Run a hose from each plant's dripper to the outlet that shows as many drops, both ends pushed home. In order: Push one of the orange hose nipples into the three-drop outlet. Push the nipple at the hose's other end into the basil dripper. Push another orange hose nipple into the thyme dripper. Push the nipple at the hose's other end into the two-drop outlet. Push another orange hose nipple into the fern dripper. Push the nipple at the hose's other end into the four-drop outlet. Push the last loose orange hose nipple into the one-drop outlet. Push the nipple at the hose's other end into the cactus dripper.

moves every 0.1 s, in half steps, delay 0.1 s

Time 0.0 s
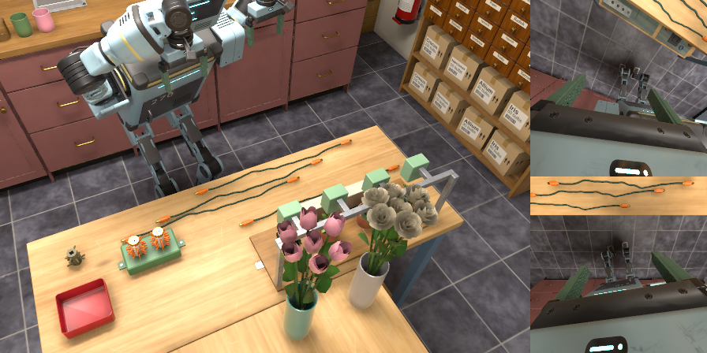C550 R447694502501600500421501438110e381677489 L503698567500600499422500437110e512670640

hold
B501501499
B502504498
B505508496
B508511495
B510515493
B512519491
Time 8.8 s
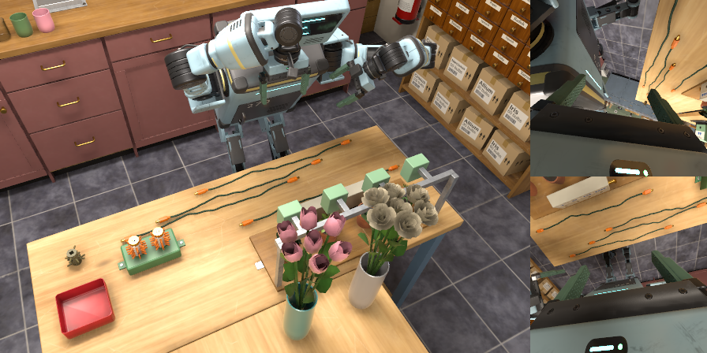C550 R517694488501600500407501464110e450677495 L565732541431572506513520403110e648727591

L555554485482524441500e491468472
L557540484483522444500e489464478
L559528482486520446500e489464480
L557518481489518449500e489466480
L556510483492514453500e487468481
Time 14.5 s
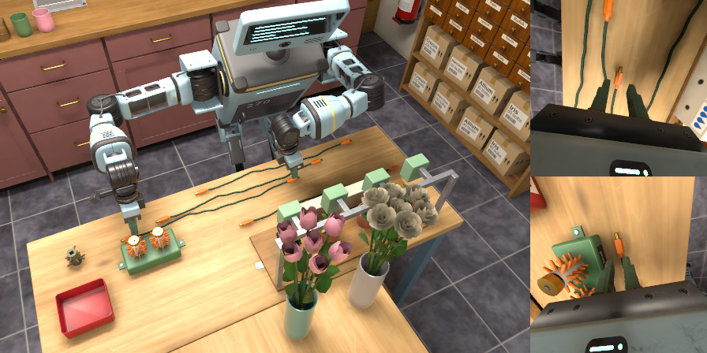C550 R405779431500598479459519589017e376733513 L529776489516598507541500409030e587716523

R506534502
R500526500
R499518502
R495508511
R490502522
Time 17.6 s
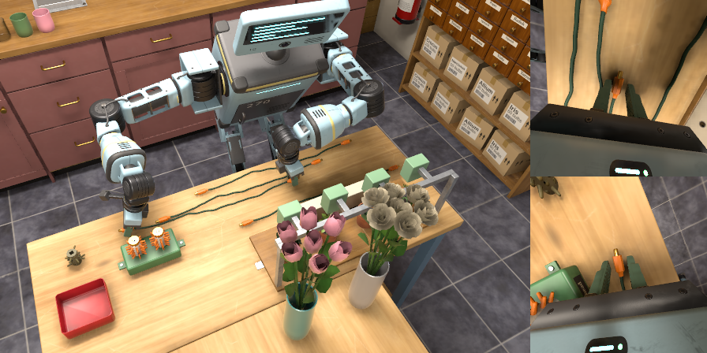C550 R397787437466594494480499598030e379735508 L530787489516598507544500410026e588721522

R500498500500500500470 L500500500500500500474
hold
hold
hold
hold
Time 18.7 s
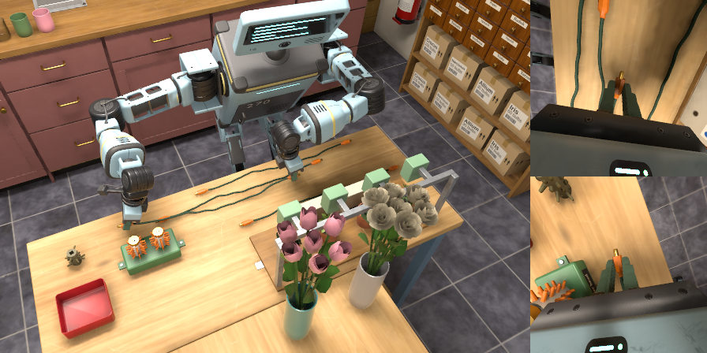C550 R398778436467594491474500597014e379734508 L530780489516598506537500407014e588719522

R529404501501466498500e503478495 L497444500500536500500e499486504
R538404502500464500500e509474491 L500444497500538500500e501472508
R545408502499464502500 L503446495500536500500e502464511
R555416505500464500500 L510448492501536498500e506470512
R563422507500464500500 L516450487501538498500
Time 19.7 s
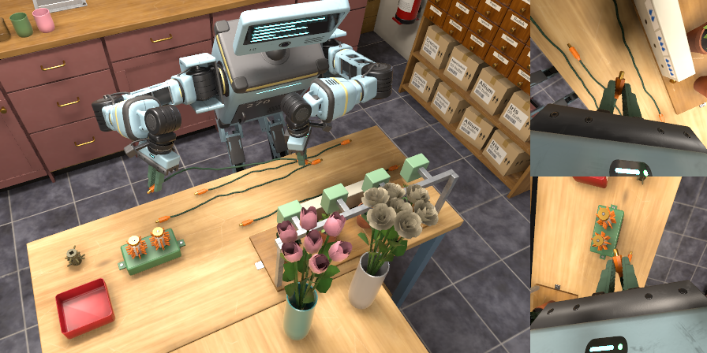C550 R429736440480594473419500559014e387721499 L537756483517598494469500405014e592708527

R602478511500462500500e541468470 L531524466500536500500
R604486509501464498500 L526536469498538499500
R604494509501464498500 L521542473498538499500
R605498507501464498500 L514546476500538500500
R605500503501464498500 L512548476500538500500
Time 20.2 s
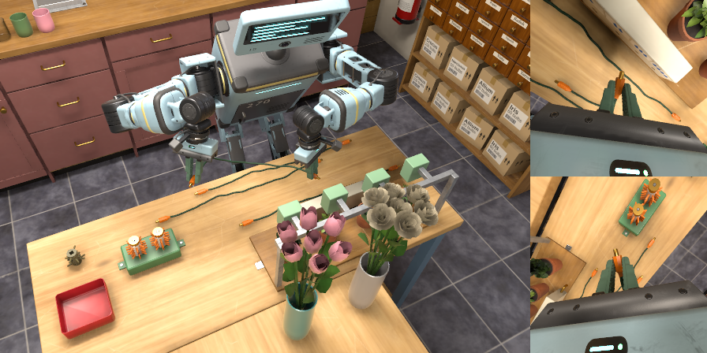C550 R457732442490594468404500528014e399715490 L545764474514598489438500421014e597713527

R605504500500462500500e554480472 L509550480500538500500
R606506498498462499500e558482472 L505548482500538500500
R604506497500464497500 L502544487500536500500
R605508493501464498500 L501536488500534500500
R601506488500464500500 L501526491500526500500
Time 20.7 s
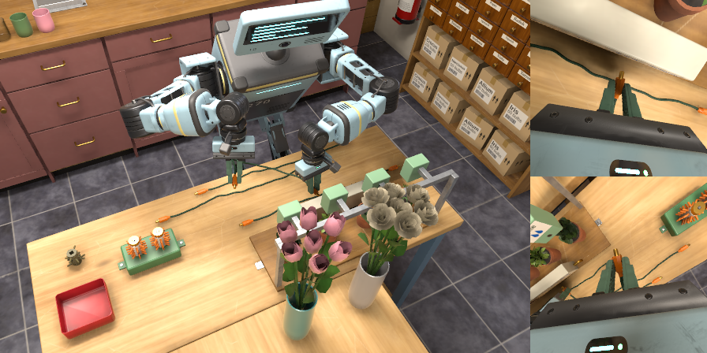C550 R486733442502594467400500493014e415711482 L546777469510598485415500448014e600722526

R594506485498464499500 L501514496500516500500
R581502486498464499500 L500506500
R565500487501468498500
R547500489501476498500 L500500500
R527500492498484499500
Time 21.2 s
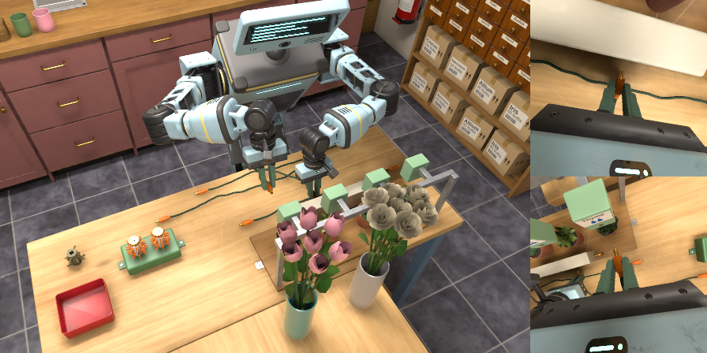C550 R508733438513594470407501462014e432710476 L547780469508598484410500457014e601724526

R512500496
R503500500500498500500
hold
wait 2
L507500497
L513500495
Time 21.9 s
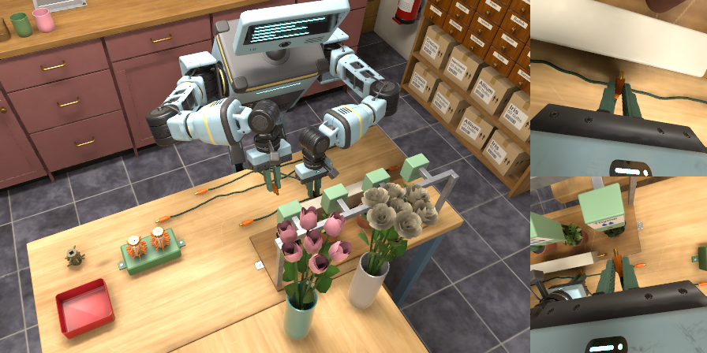C550 R511734437515594470410500457014e434710476 L547780468508598484410500457014e601724526

L516500494
L513500492
L510500490
L508500489
L506500487498500499500
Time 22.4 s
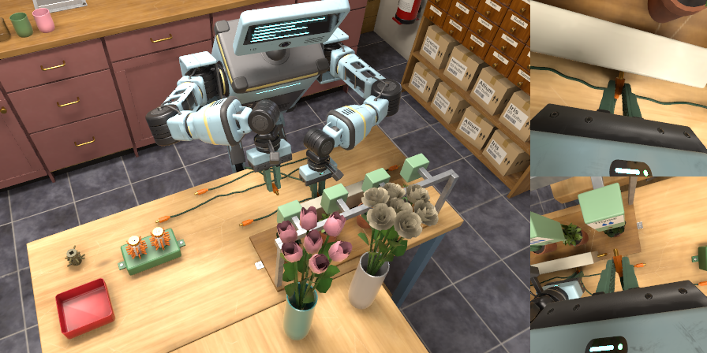C550 R511734437515594470410500457014e434710476 L550780467508598484410500457014e603724527

L505500486
L506500485
L509498480496500499500
L513498470494500498500
L517498465492500497500
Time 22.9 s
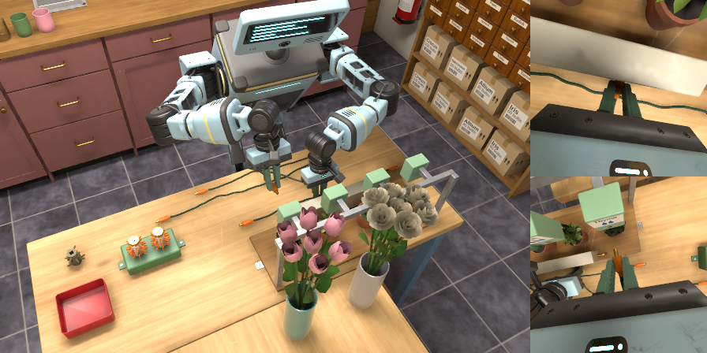C550 R510733438515594469410500457014e434710476 L551780464508598484410500457014e601725526

L517498461488500496500
L521498456
L520498458488498496500
L516498467
L508498481491500499500
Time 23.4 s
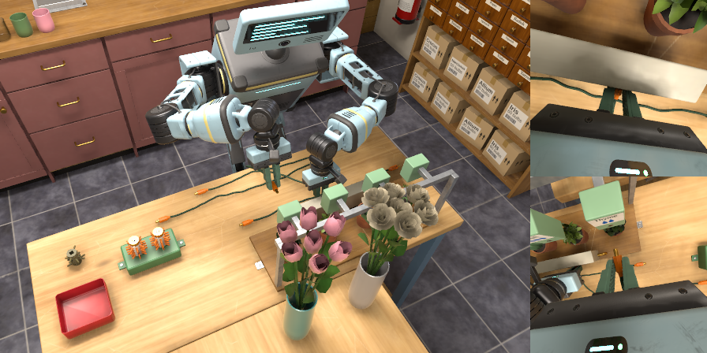C550 R510733439515594469410500457014e434710476 L552779462509598484410501457015e600725526

L502500494496500502500
L500500500
L500500500499500502500
hold
hold
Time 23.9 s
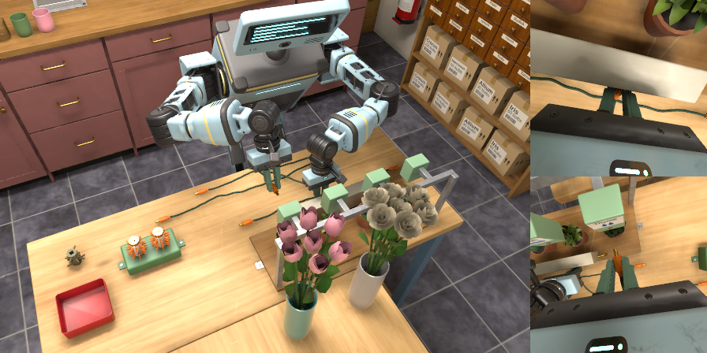C550 R511734437515594470410500457014e434710476 L552779462508598483410500457014e601725526

hold
L500500500500500500516
hold
hold
hold
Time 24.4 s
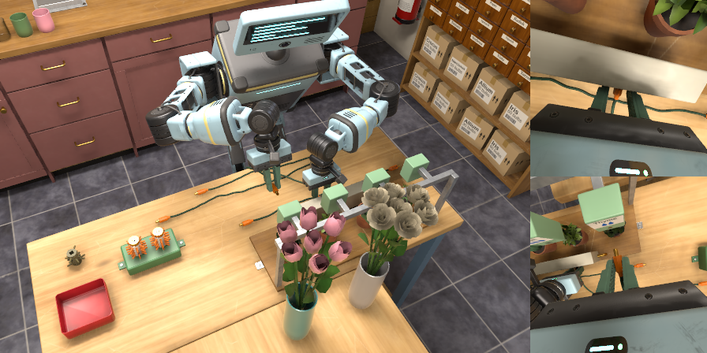C550 R511734437515594470410500457014e434710476 L552779462508598483410500457030e601725526

R502500501 L499498502
R510502507 L499490504
R522506513 L505478511498498499500
R541512521 L518466527498490499500
R559516531e538494497 L534460546498482499500
R574520537e553492498 L553464564496474499500e561468542
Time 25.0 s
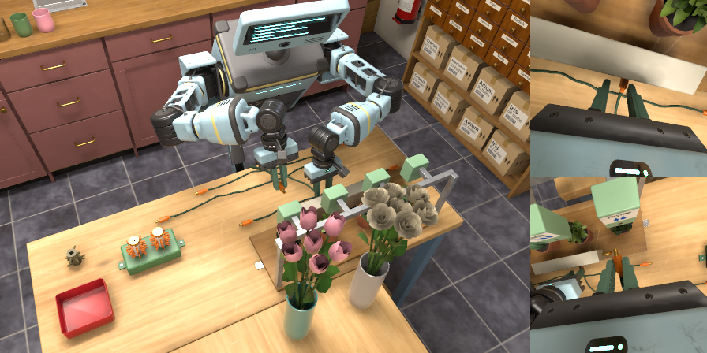C550 R515735440515594470410500457014e438710475 L553775465509598483411500454030e604722528

R581520537 L569472572496468499500
R583522531 L580484571497466498500
R584524522 L589494562498466496500
R578520511 L595502552498468496500
R567516503 L599508547498468496500
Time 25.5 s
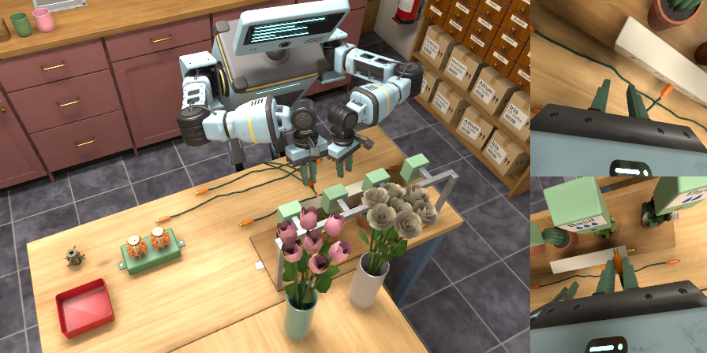C550 R539741449514594470410500457014e456710475 L575769484517597482430499429030e622717542

R546510498 L601510544498466496500e553504564
R527506497 L602508539496466495500e546500564
R511502495 L602504539497466493500
L602504539499468494500
R500500500 L596502538498468496500
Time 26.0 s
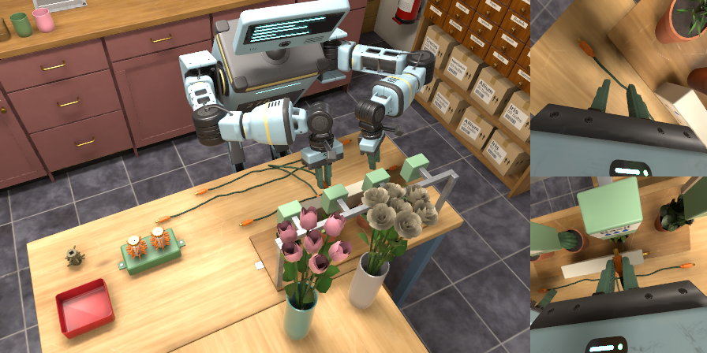C550 R548743448514594469410500457014e466710476 L600771495525596486453499412030e637719560

L585500535498470496500
L561498528501478496500
L536498515500486497500
L515500506
L506500502501498498500
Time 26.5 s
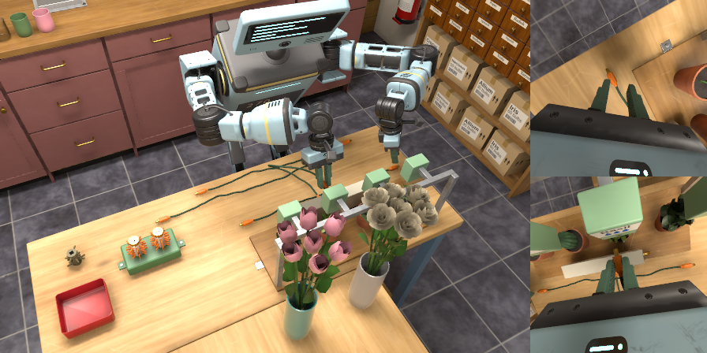C550 R548743448515594469410500457014e466710476 L619771503531595491474499403030e643721573

hold
hold
R497500493
R494500484
R495500482
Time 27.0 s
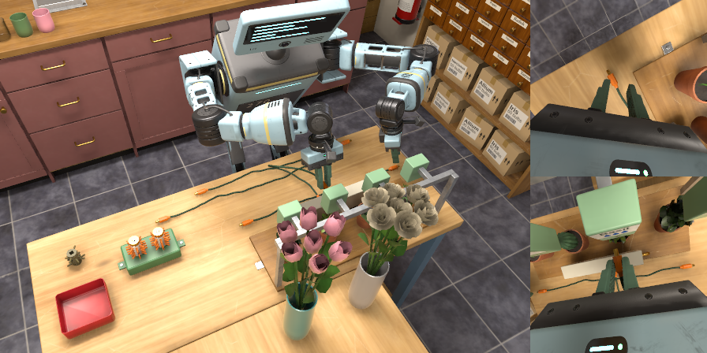C550 R548743448515594469410500457014e466710476 L620771504531595492475500403030e643721573

R499500484
R502500487
R505500486500502500500
R508500486
R508500486
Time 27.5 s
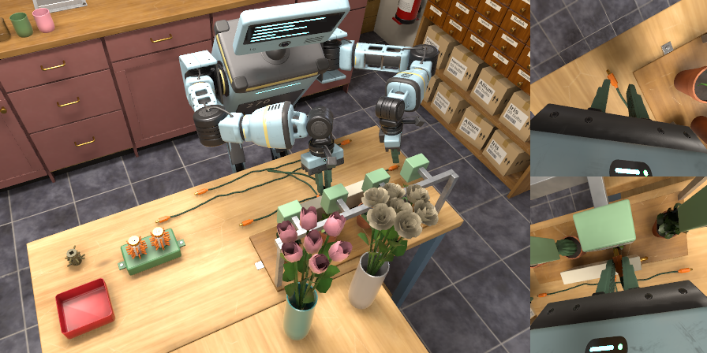C550 R548743443514594470409500458014e467711476 L620771503531595492475500403030e643721573

R508500486498500499500
R508500481
R511498474495500497500
R515498469492500497500
R515498464491500496500
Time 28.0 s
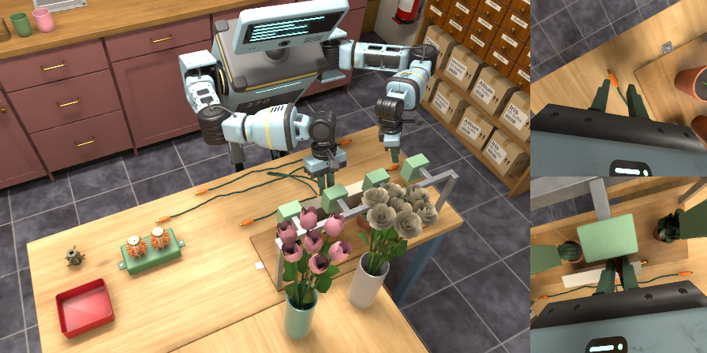C550 R549743441514594470409500458014e470711477 L619770504531595492475500403030e643721573

R515498464489500495500
R514498466490500493500
R512500472
R505502486496500495500
R498502499500500497500
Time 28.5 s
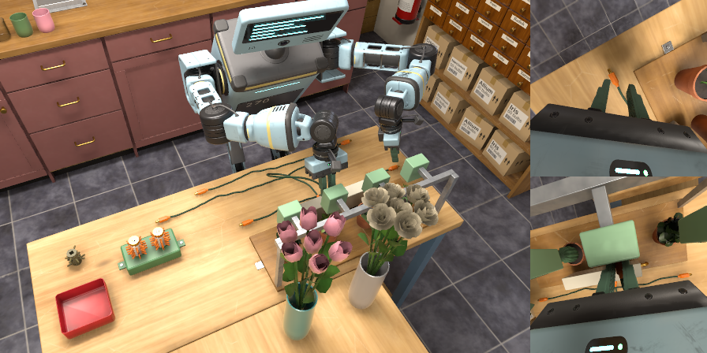C550 R550743439514594469409499458014e472711478 L619770504532595492475500403030e643721573

R498502503501500498500
R498502503
R499502504
R499502504502500501500
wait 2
R497502505502500501516
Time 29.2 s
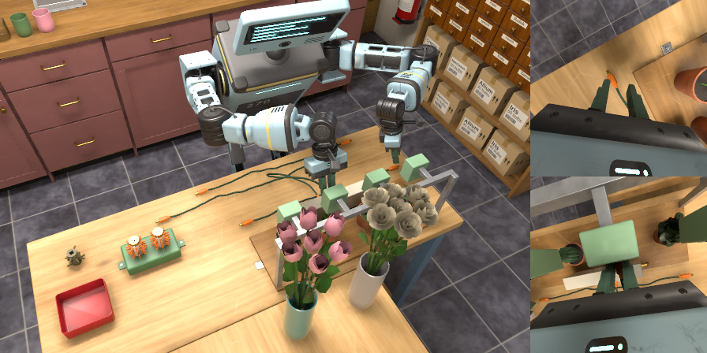C550 R550743439515594469409500458014e470711477 L620771503531595492475500403030e643721573

hold
hold
hold
R499494502 L500500500500498500500
R497486505 L500502500500494500500
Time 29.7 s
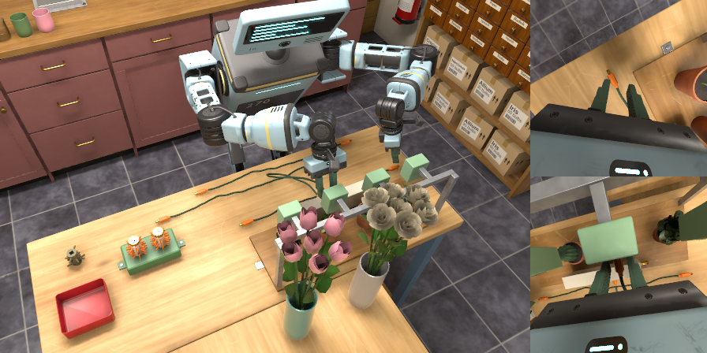C550 R549743440515594469409500458030e469711477 L620771504531595492475500403030e643721573

R486476510500508500500 L499504502498486499500
R469470513500516500500 L499506502498478496500e494492488
R456476513498524499500 L500506503499472494500
R446490511498532499500 L500506503501468496500
R438500508497538500500 L500508503501466496500
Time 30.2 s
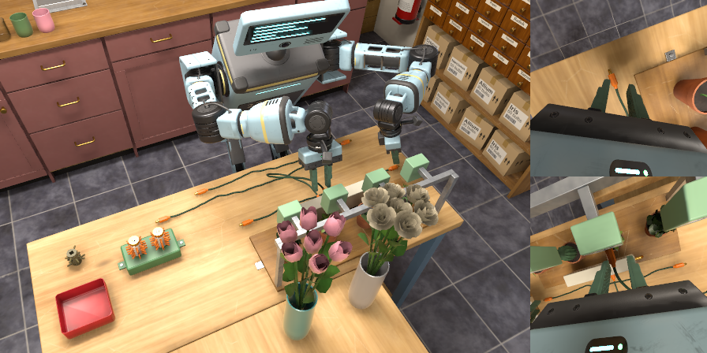C550 R543738443511594467405500468030e465708477 L620772504534594496491499400030e642720570

R438512505499538502500 L502510504501466496500
R441518505500538500500 L501510506502466494500
R442524503498538499500 L499508504502466494500e491496481
R444528500497538500500 L499508504501468496500e487482481
R444532500499538502500 L499506504501470496500e486472485
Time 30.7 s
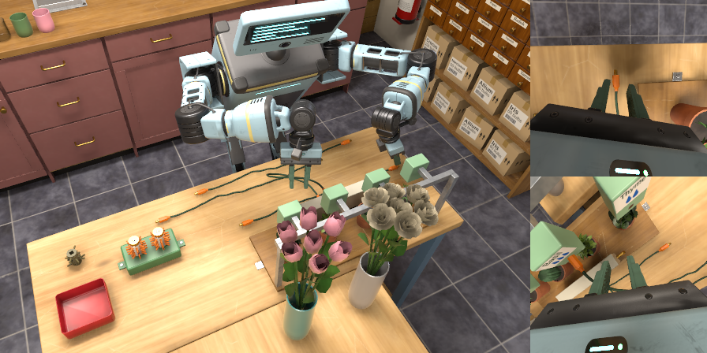C550 R527741444499593464400501503030e453708475 L620774505538592509523500403030e640720565

R447534499499538502500e468500500 L500506503501474496500
R450536499499538502500e469486505 L500504503500482497500e491484491
R451538500499538502500e471492504 L500502503501490498500
R453540501497536500500
R452542498497536500500
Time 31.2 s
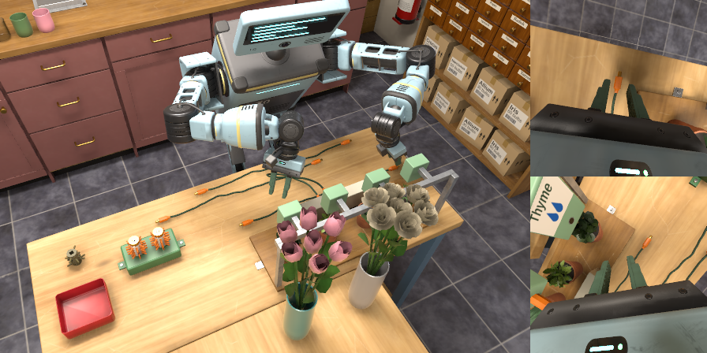C550 R513750444485592465408500538030e445708475 L620775506538591517542500409030e637715562

R454544500499538502500e480504501
R456544501499538502500e483496503
R458544500499538502500e486506500
R460546501499538502500
R460548501499538502500
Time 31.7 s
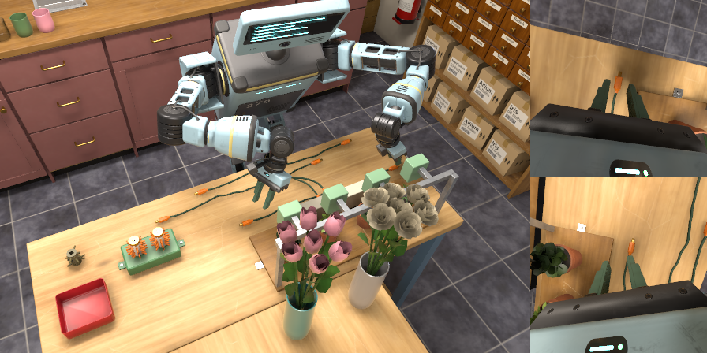C550 R500762444473592470427500568030e440710475 L620775506538591518542500409030e637715562

R464546502499536502500
R466542503499534502500
R473534503499530502500
R483522503500520500500
R492512501502510501500
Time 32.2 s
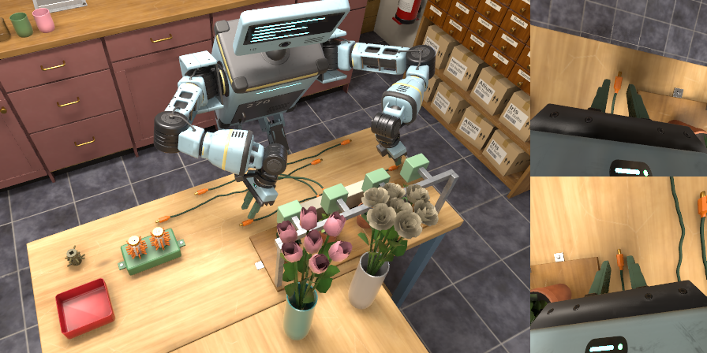C550 R491774445463591480453500588030e437716474 L620775506538591518542500409030e637715562

hold
R500500500500502500500
hold
hold
hold
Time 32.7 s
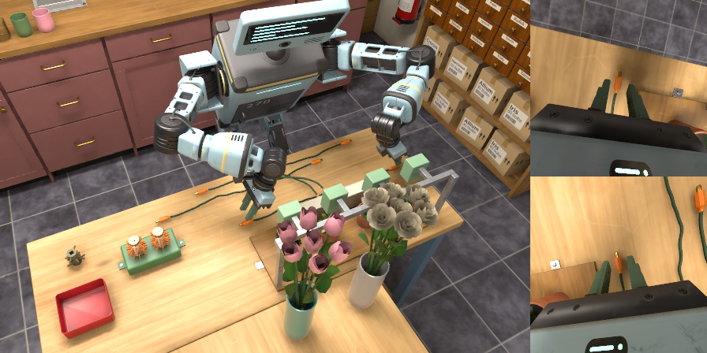C550 R490776445462591483458500591030e437717474 L620775506538591518542500409030e637715562

R504514498 L503514500
R506528495 L506528499
R506540495499502502500 L507542500
R505544496 L506544499
R503536500 L503536500500498500500
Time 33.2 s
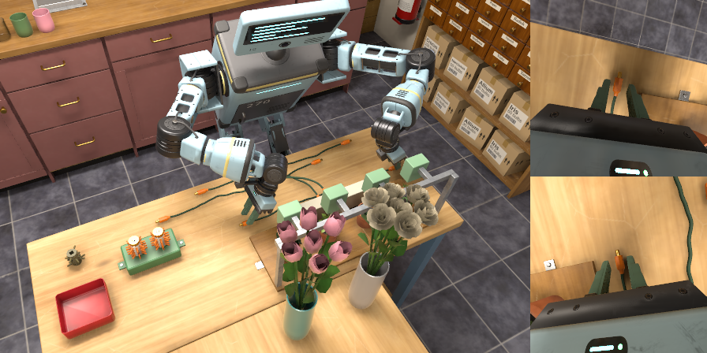C550 R491782444461590482459500591030e438720473 L621782506538591518542500409030e637718561

R500522500 L500524500
R500510500 L497512500
L500504500
hold
R500500500500500500470 L500500500500500500470
hold
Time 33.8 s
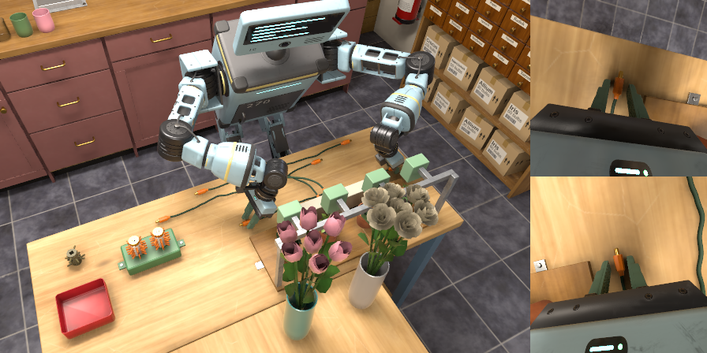C550 R491786444461590482459500591030e439722472 L621787506538591518543500410030e637721561

hold
hold
hold
hold
R499492504 L499490504
R495482511 L496482509
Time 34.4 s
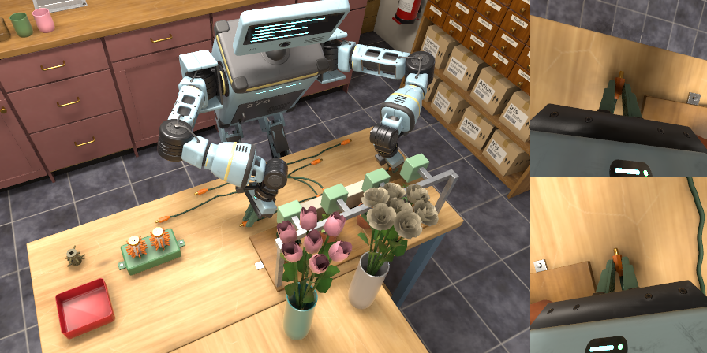C550 R491786444461590482459500591014e439722472 L621787506538591518543500410014e637721561

R486476527e484480506 L488476528
R478474546 L478474546
R473476559500498500500 L473474557500504500500e513484534
R472478558500494500500 L470474557500508500500e510480531
R480470542502484501500 L471462538502516501500
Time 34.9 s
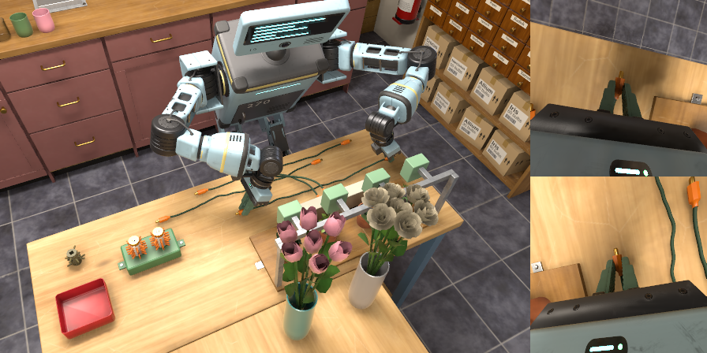C550 R487781453462590481458501591014e433718474 L617781514539591517542499409014e640718566

R494458523502474501500e481464513 L476444513502524501500
R503452507502468501500e489452516 L477432491500530500500
R507446500500464500500e489458516 L473428479500534500500
R511446495500462500500 L467430474500536500500
R512446494500464500500 L460436467500538500500
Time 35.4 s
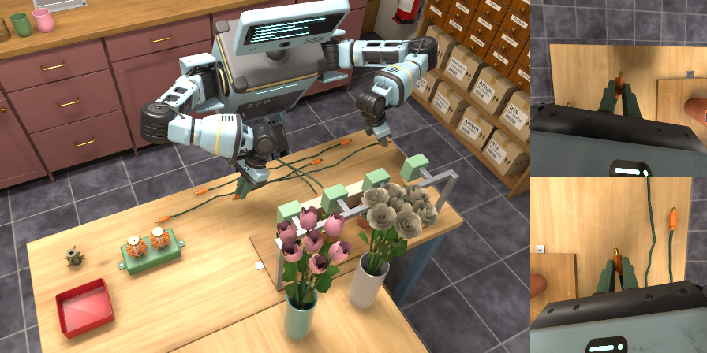C550 R485769459467590473437500578014e427709478 L609765517541591508519500402014e639710569

R514446490500464500500 L453446462500538500500
R517446490500462500500 L447454458500536500500
R521446488500462500500 L439466455500536500500e464472460
R522450486500464500500 L436480453500538500500e463476459
R527452482500464500500 L434494451500538500500
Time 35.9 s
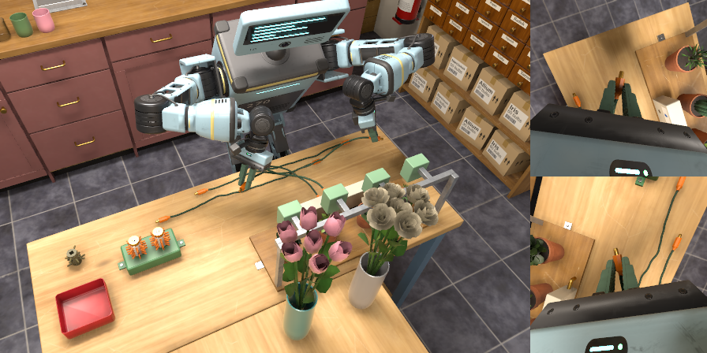C550 R489756457477590464416500554014e425704481 L598752508542591495488500401014e631702561

R531456480500462500500 L433506449500536500500
R536464474500462500500 L435518450500536500500
R539470469500464500500 L437528451499538502500
R541480465500464500500 L441536452499538502500
R544486465498462499500 L446544452500536500500
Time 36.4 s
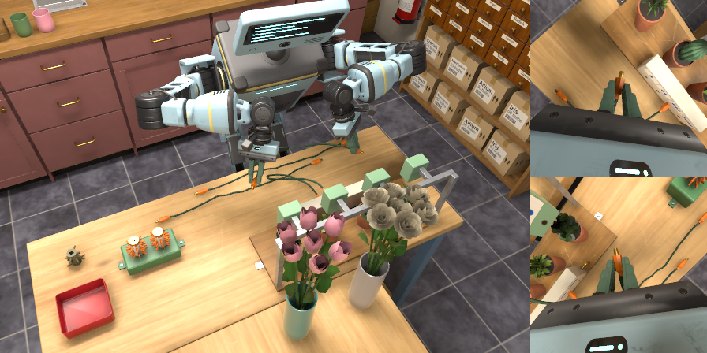C550 R498743450492591458402500518014e426702481 L578754493537591479451500413014e621702548

R544494462498462499500 L449552455500538500500e475522466
R542500461500462500500 L454556458499538502500
R540506460500462500500 L460558460499538502500
R539508461500464500500 L465560463500536500500
R533508467500466500500 L473556469500534500500
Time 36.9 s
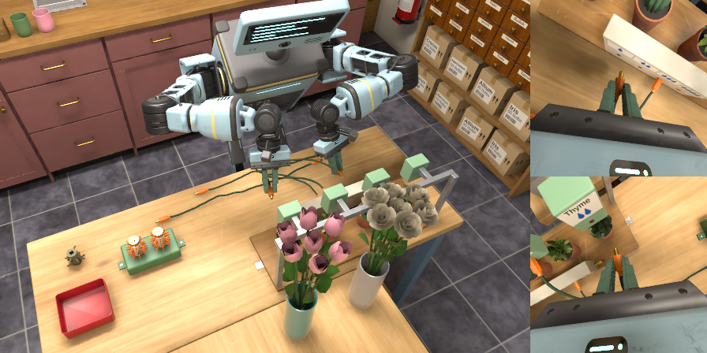C550 R510742440507590458402500483014e431705478 L565768481527591468424500435014e615710539

R527506472498468499500 L478548475500532500500
R518504481498474499500 L487532484499526502500
R511500488500484500500 L494518491499516502500
R505500496500492500500 L498508496500508500500
hold
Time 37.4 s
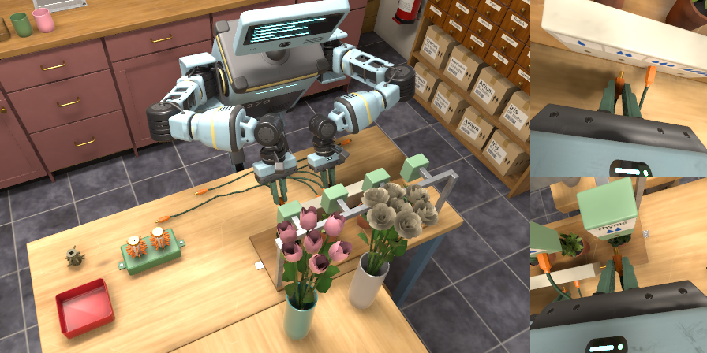C550 R516743433518590461409500458014e434708477 L560779475518591462410500457014e614717536

hold
hold
hold
R497500493 L507498497500498500500
R496498485500502500500 L512498494500496500500
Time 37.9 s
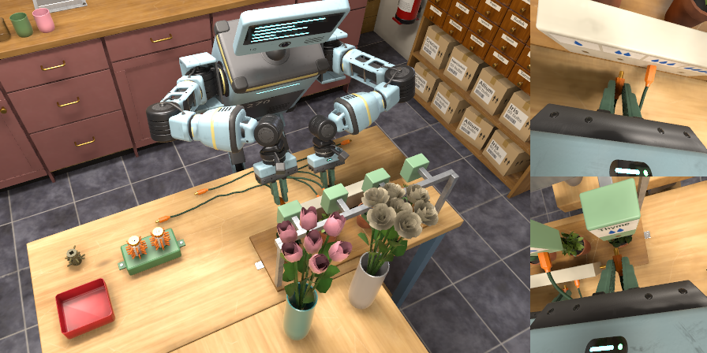C550 R516743433518590461410500457014e434708477 L560779475518591462409500458014e614717536

R495498482 L513498492
R499500484 L511500491500498500500
R502500487 L508500489
R505500486 L506500487
R506498487498500499500 L505500486
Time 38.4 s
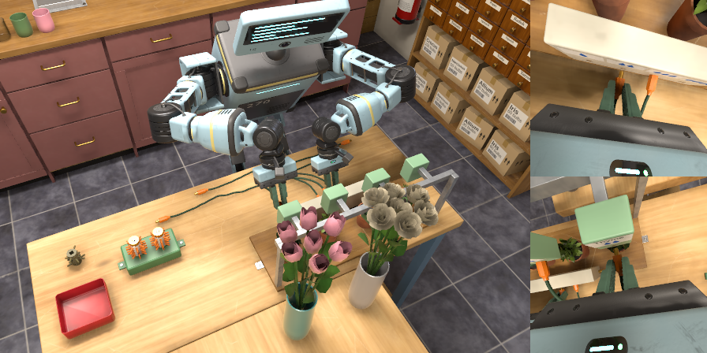C550 R516743429518590461409500458014e435709476 L563779472519591462410500456014e615717536

R508500486 L505500486
R507500483 L508500486498500499500
R508500481497500500500 L509498480496500499500
R507500483 L513498470494500498500
R505500486497502498500 L516498467492500497500
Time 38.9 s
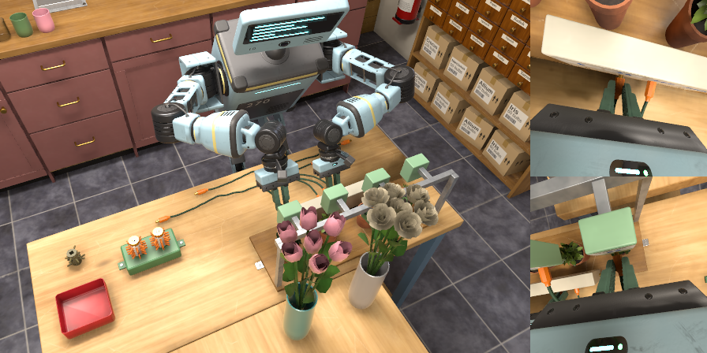C550 R517743427518590461409499458014e437709476 L564779470519591462410500456014e615718536

L519498462491500496500
R505500486497500498500 L517498461488500496500
L517496465
L515498469
R509500477495500497500 L509498484496500499500
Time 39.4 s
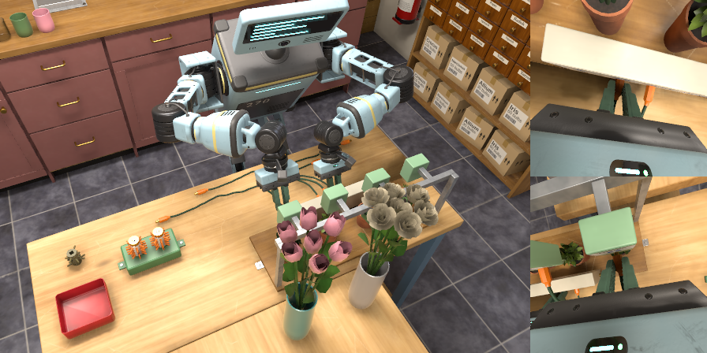C550 R517743427518590461409499458014e438709476 L565779468520590461410501456014e614718535

R513500468493500495500 L502500497499500502500
R516498463491500496500 L500500500
R516498463489502495500
R515498461487500494500 L498500499502500501500
R512498469
